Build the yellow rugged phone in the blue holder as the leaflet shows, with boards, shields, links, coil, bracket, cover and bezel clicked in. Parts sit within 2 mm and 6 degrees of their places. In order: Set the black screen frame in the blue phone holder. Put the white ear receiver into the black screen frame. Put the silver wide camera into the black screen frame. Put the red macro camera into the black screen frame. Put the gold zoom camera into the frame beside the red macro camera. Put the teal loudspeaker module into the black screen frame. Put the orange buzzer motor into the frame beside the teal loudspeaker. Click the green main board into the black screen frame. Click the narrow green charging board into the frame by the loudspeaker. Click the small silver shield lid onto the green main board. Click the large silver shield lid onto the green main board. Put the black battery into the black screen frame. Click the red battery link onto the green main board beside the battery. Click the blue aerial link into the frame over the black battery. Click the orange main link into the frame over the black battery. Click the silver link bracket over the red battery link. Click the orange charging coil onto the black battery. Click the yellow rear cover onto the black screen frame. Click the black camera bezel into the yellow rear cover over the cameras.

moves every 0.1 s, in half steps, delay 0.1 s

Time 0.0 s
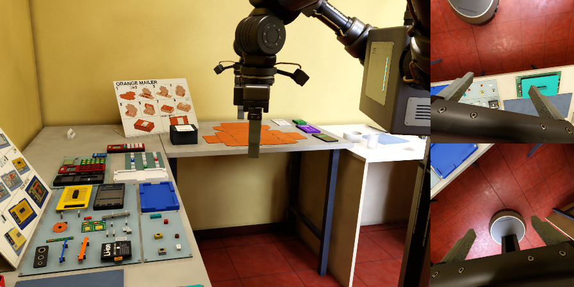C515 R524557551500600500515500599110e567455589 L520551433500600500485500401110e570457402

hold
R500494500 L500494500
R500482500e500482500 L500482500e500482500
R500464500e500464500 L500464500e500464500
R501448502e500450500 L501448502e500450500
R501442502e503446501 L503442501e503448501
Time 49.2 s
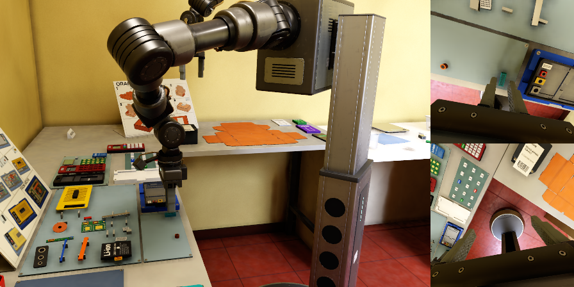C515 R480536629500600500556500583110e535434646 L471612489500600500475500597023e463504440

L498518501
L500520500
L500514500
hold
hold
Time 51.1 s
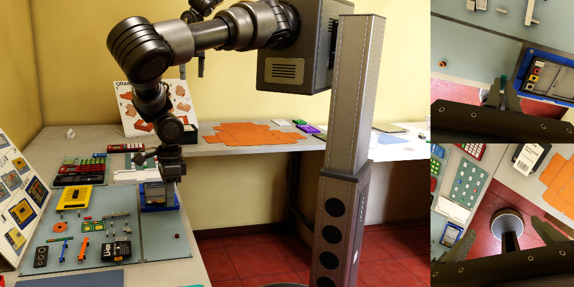C515 R480536629500600500556500583110e535434646 L470607495500600503475497597010e461504442

L472490618512504499500
L469498625513504498500
L469500625513502498500
L473498623513502498500
L475498619513502498500
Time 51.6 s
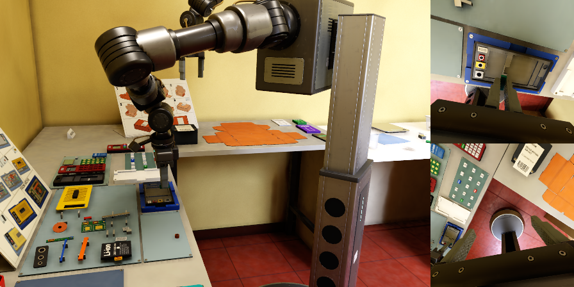C515 R480536630500600500556500583110e535434646 L463606525502599513477487597010e449509462

L477502605513502498500
L481510586512502499500e482514558
L489522551
L495526521
L499520503
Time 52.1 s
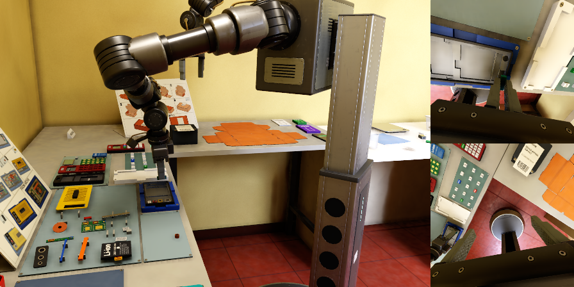C515 R480536630500600500556500583110e535434646 L459609542503598520479481596010e445513474

L501508497
hold
hold
L501500502
hold
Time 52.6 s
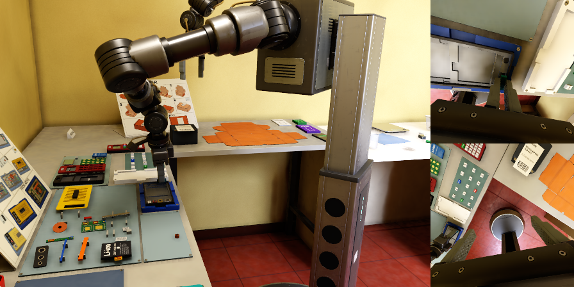C515 R480536630500600500556500583110e535434646 L459610542503598520479481596010e446514474

L500504500
L500504500
L500506500
L501504502
L500506500
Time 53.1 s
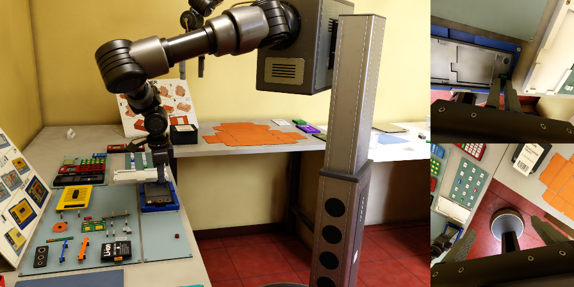C515 R480536630500600500556500583110e535434646 L459611542503598520479481596010e446514475

hold
L499502496
L498502494
L498502494
L498500497500500500510
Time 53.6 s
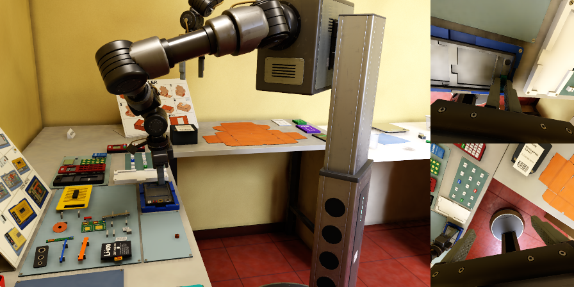C515 R480536630500600500556500583110e535434646 L458612542503598520479481596010e446515474

L499500498500500500506
hold
L499500498
L500496500498500501508
L500490500494500502500
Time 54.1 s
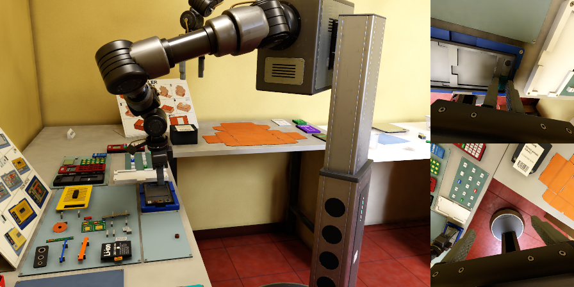C515 R480536629500600500556500583110e535434646 L458612541503598520479481596016e446514474

L501488502487500502500
L501490502479500502500
L501494502475500503500
L500494500476500504500
L500496500481500504500
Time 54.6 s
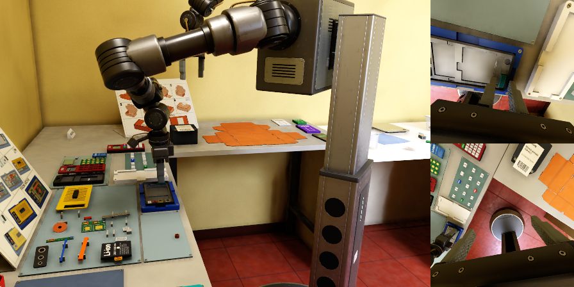C515 R480536630500600500556500583110e535434646 L458610541501600505479496598024e443513486

hold
hold
hold
L502486489
L506472474
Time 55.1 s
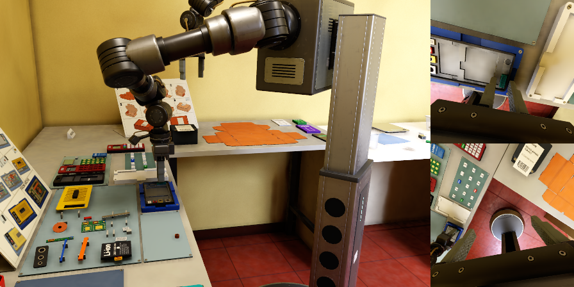C515 R480536629500600500556500583110e535434646 L458609541500600500479500598024e442513489

L515474441
L524488408
L529500383
L529500376
L531500375e547476378
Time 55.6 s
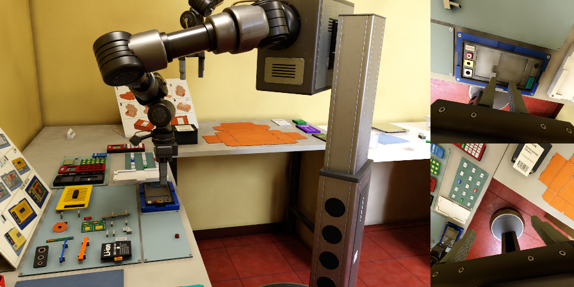C515 R480536629500600500556500583110e535434646 L463606519500600500479500598024e447509467

L532500374
L531500375
L531500375
L531500375
L531500375
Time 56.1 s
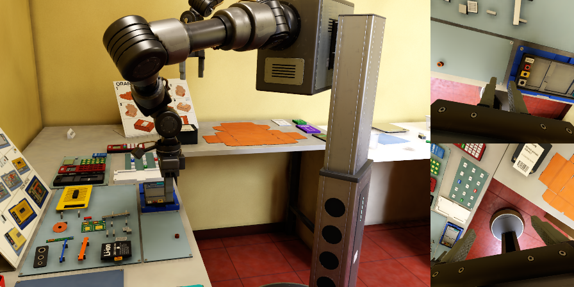C515 R480536630500600500556500583110e535434646 L471606489500600500479500598024e465501438

L529500376
L528500384
L525506398
L520514423
L510526454
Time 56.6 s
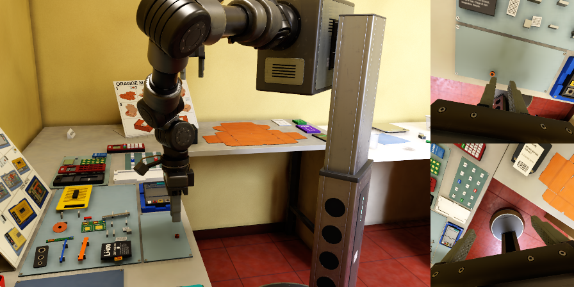C515 R480536629500600500556500583110e535434646 L478607462500600500479500598024e483489422

L503532483
L501524497
hold
hold
hold
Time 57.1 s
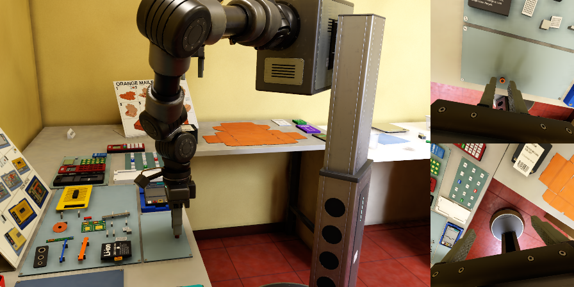C515 R480536630500600500556500583110e535434646 L478612460500600500479500598024e482491423

hold
L498510501500500500495
L499518503
L501520502
L501514502
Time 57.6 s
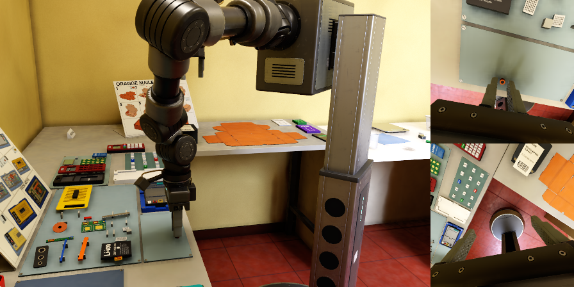C515 R480536630500600500556500583110e535434646 L478614460500600500479500598019e480492424

hold
hold
hold
L500500500500500500481
hold
hold
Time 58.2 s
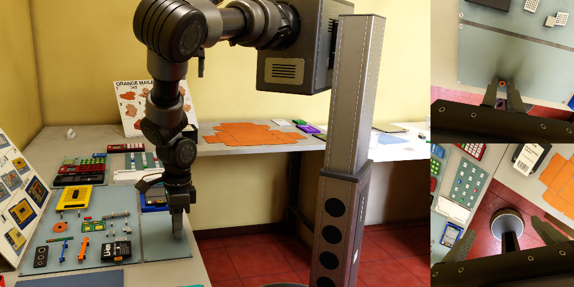C515 R480536630500600500556500583110e535434646 L478615460500600500479500598013e480493425

hold
hold
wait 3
L500476500
L498456508
L485448539503500501500
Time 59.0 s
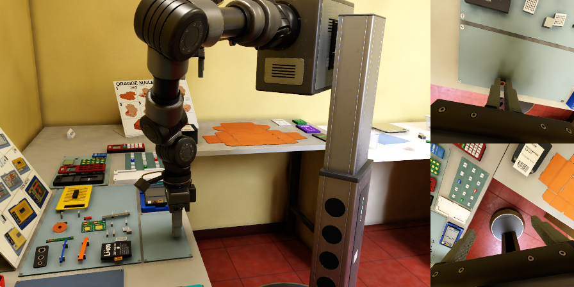C515 R480536629500600500556500583110e535434646 L478611461500600500479500598009e482490423

L473460574506500501500
L460478605508500502500
L454492621508500502500
L453500629510500500500
L453500629511500502500e423540575
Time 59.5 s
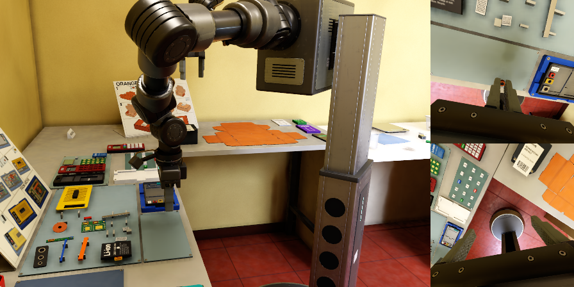C515 R480536630500600500556500583110e535434646 L469606485499600507479493598009e471497431

L454498628511500502500
L453498626509500503500
L454500628509500503500
L453500626511500502500
L453498629511500502500
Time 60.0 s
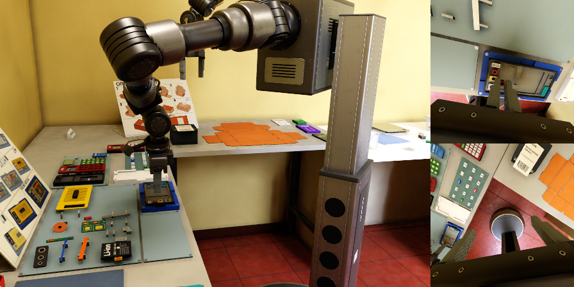C515 R480536630500600500556500583110e535434646 L457606516497599515479484597009e454505452

L454498624511500502500
L462504608509500503500
L469512586507500503500e473516570
L482524551
L491530523503500501500
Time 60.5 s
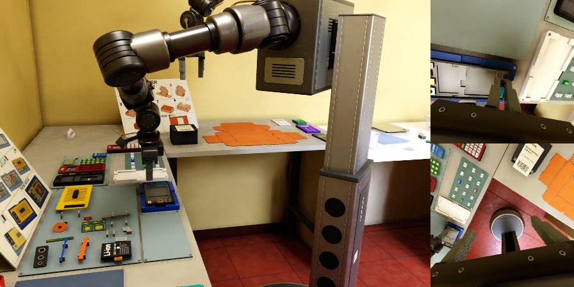C515 R480536630500600500556500583110e535434646 L449608539495598521480478595009e446510470

L498522504
hold
hold
L502500499
hold
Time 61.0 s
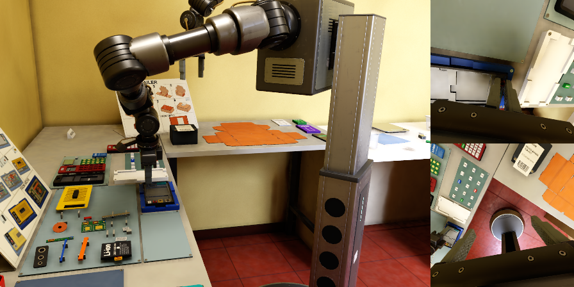C515 R480536629500600500556500583110e535434646 L448611540495597522479477595009e446512471

hold
L500502500
L500504500
L500506500
L500506500
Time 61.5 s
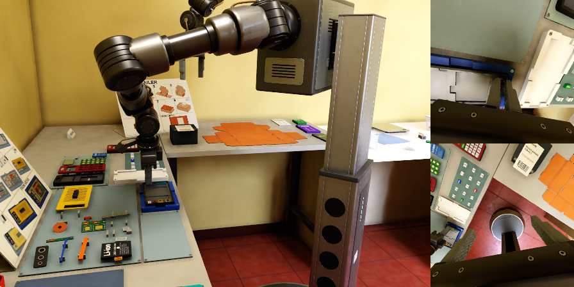C515 R480536629500600500556500583110e535434646 L448612540495597522479477595009e446512471

L500506500
L502504499
L503502498
L502500496
hold
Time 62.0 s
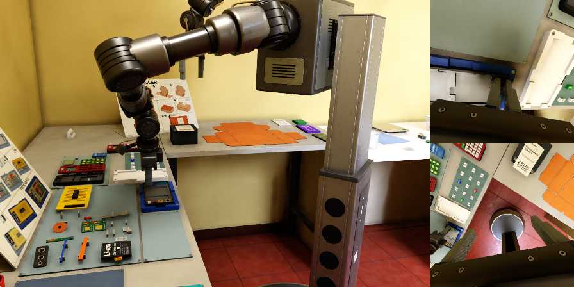C515 R480536630500600500556500583110e535434646 L448613539495597522480477595009e447513471

L501500497500498500510
L501502497498500501507
hold
hold
L500498500497500499507
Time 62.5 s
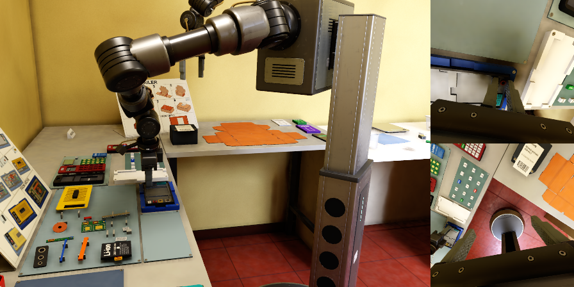C515 R480536630500600500556500583110e535434646 L448613539495597522480478595016e447513471

L500492500493500497500
L501488502485500496500
L501488502478500496500
L499490503475500495500
L498492501475498495500
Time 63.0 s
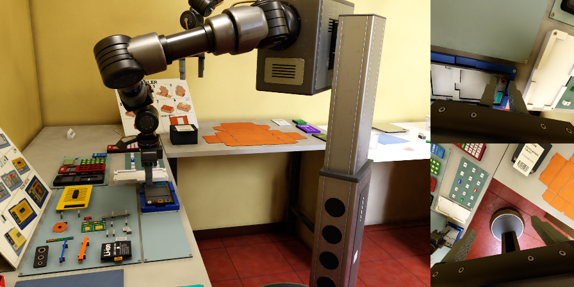C515 R480536629500600500556500583110e535434646 L448611539498600509479490597024e443511480

L500494500479500495500
hold
hold
hold
L500498500
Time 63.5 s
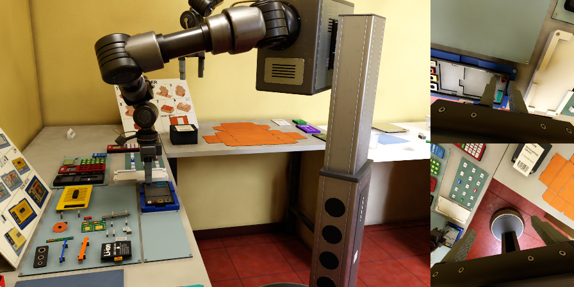C515 R480536629500600500556500583110e535434646 L448610539500600500479500598024e442511486

L499496498498500501532
L496484491499506503500
L492474474499516503500
L479476437500538507500
L467488402500558510500
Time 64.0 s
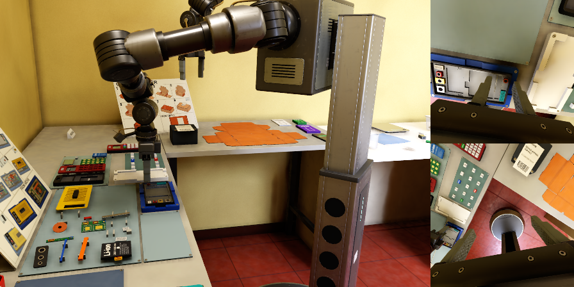C515 R480536630500600500556500583110e535434646 L446606534498600500490500600055e442507481

L459498380502572513500e536472379
L456500375502576513500e546466369
L456500375505578514500
L456498380506580513500
L457498377508580512500
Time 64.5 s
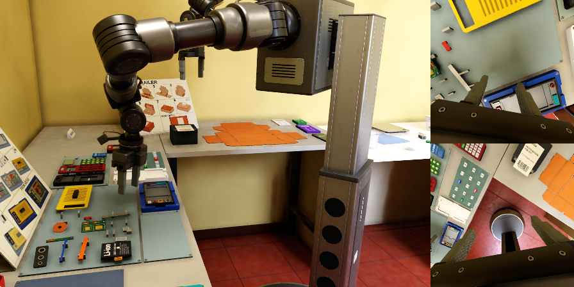C515 R480536630500600500556500583110e535434646 L436606504489599507551500586056e455500450

L458498378511580512500
L459500376512580511500
L462500381511578509500
L466504397510568508500
L474510419508554504500
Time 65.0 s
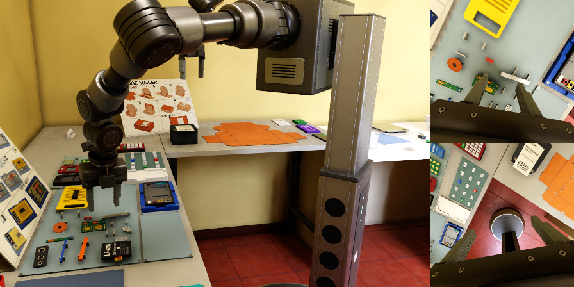C515 R480536629500600500556500583110e535434646 L427606475491597523592500539056e470495432

L484522452507534503500
L494530480503516501500
L499524496
hold
hold
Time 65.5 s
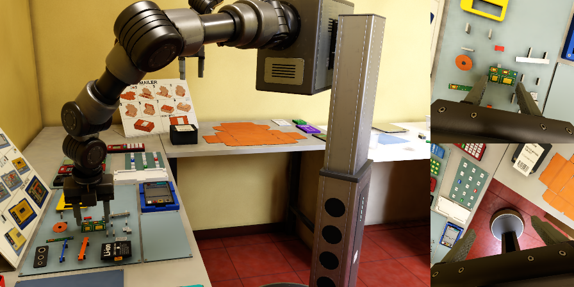C515 R480536630500600500556500583110e535434646 L425611468494596527597499524056e469497434

hold
hold
L499512503
L499522506
L500526507
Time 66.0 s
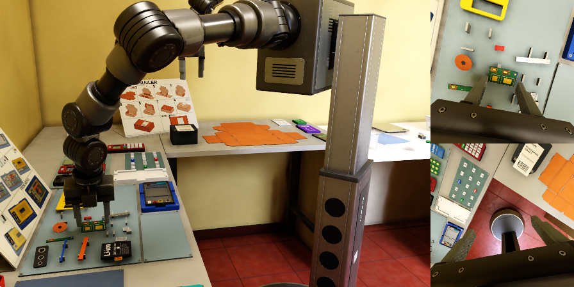C515 R480536629500600500556500583110e535434646 L425613469494596527597500524056e468498435

L499518506
L499510503
hold
hold
L500502500500500500460
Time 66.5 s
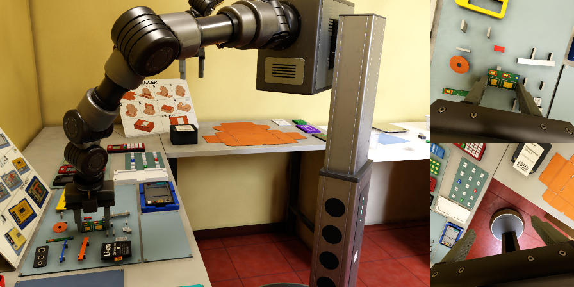C515 R480536630500600500556500583110e535434646 L424615470493596527597500524056e466500436

L500502500500500500460
L500502500498500501460
L500502500498500501460
L500502500500500500490
L500502500500500500490
L500502500500500500490
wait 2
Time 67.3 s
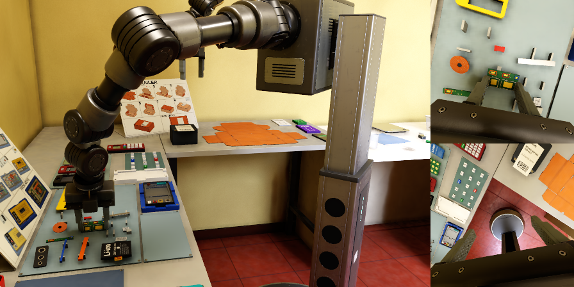C515 R480536630500600500556500583110e535434646 L424615470493596527597500524051e467500436

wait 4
L501478502
L506456505499502498500
L524446527493502497500
L550456555488502496500
L570474581482502495500
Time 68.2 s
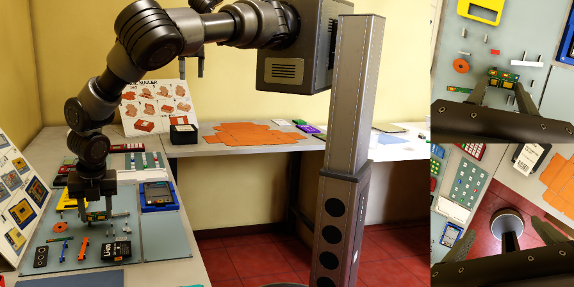C515 R480536629500600500556500583110e535434646 L429607475494597523597500523051e469496433

L580490593481502494500e469502529
L586500601480502492500
L586502601480502492500
L589502599478502493500
L587502596479502495500
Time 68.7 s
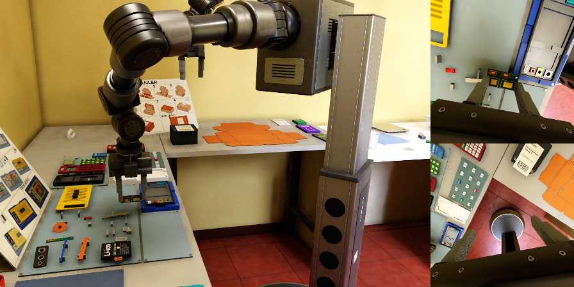C515 R480536629500600500556500583110e535434646 L449606498500600507598499522051e458499445

L575506585482502495500
L559512569487502495500e447528604
L534524540492500496500e468520573
L516532516496500498500e485520539
L503526501
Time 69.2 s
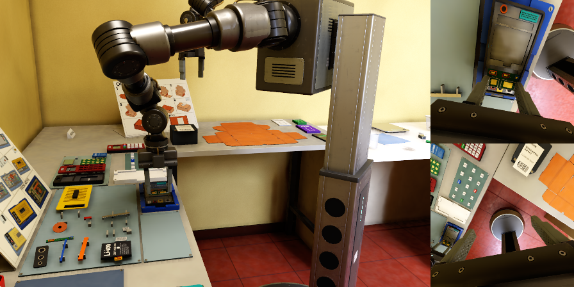C515 R480536630500600500556500583110e535434646 L461610512503600496598498521051e447505465

hold
hold
hold
hold
L500502500
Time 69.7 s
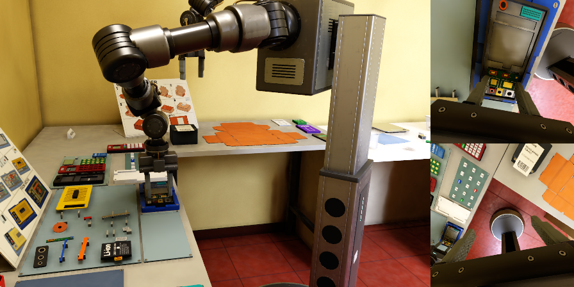C515 R480536630500600500556500583110e535434646 L461612512503600496598498521051e447507466

L500504500
L502504499
L500504500
L500504500
L501504502
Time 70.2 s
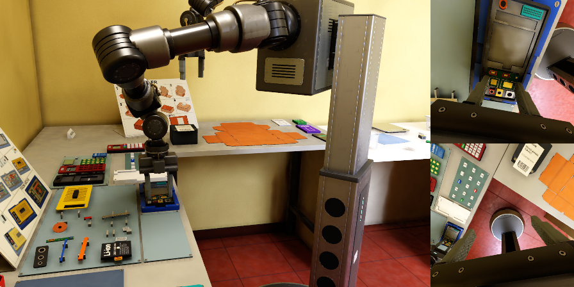C515 R480536630500600500556500583110e535434646 L461613512503600496598498521051e447507466

L499502503
L497502502
L497502502
L499502503501500502500
L498502501505498504500
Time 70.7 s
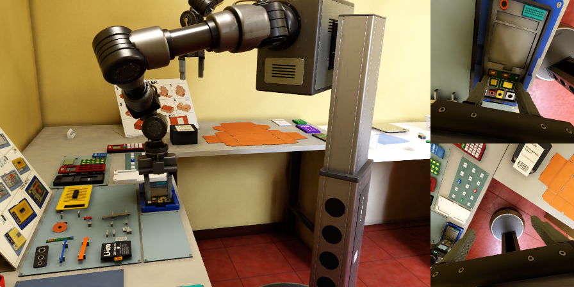C515 R480536629500600500556500583110e535434646 L461613512503600497598498521051e447508466

L499500498507498507510
L501500497506500505503
hold
L500498500
L499494503
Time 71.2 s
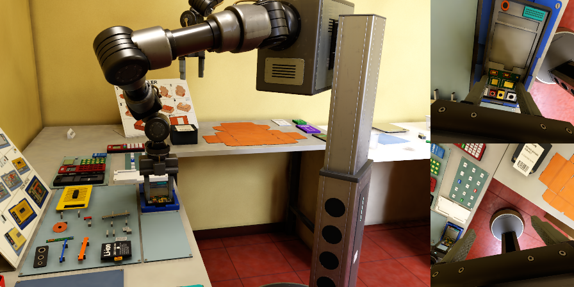C515 R480536629500600500556500583110e535434646 L461613512500600500598500521054e448508463

L499494506
L498496508
L498498508
hold
hold
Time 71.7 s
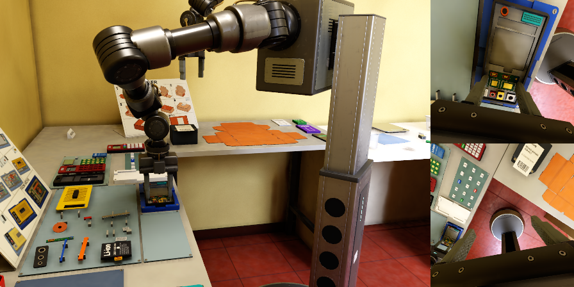C515 R480536630500600500556500583110e535434646 L460613513500600500598500521054e448507464

L500500500500500500460
L502500499500500500460
L502500499500500500460
L500500500500500500460
L500500500500500500469
hold
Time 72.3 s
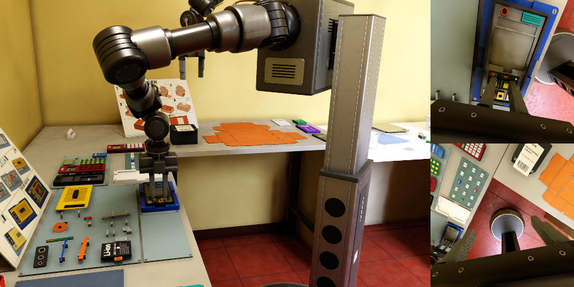C515 R480536630500600500556500583110e535434646 L460613513500600500598500521014e448507464

hold
hold
hold
L500506500
L500510500
L500514500
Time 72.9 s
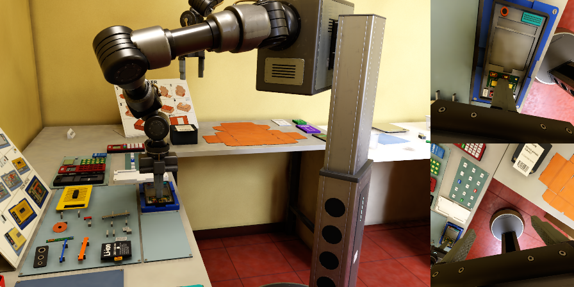C515 R480536630500600500556500583110e535434646 L460613513500600500598500521000e448508464

L500516500
L500522500
L500526500
hold
hold
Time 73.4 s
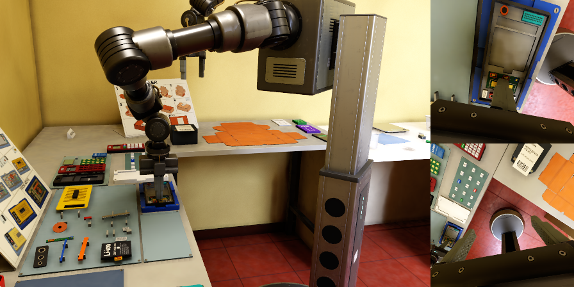C515 R481536630500600500556500583110e535434646 L460614513499600500598501521000e448508464

hold
L500502500
L495480496499496498528
L478460479499482498500
L458450456500464500500
L437464429500442500500
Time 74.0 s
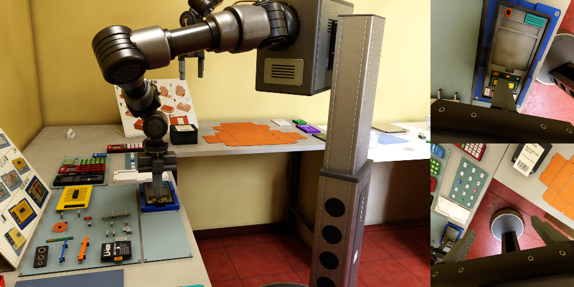C515 R479536630500600500556500583110e535434646 L457609511500600500596500528009e450504459

L419482413500428500500
L407498403500422500500e536474439
L406502405500422500500
L407500406500422500500
L410498407498422501500
